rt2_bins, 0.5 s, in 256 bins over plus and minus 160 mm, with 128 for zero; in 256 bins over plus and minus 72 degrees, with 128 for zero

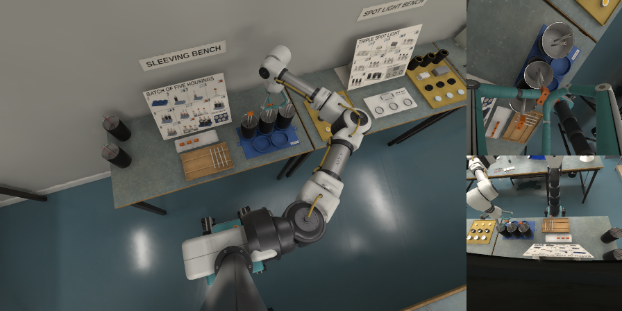R 578 -349 226, -16 0 -99, -99 -4 16, 8, tips 0 -12 163, 5 8 165, -5 8 164. Base. Camera 36 -24 1158, 35 -8 -93, -24 -97 0

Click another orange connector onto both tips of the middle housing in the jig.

0 128 128 125 128 128 128 255 128 128 128 128 128 128 128 128 128 128 128 128
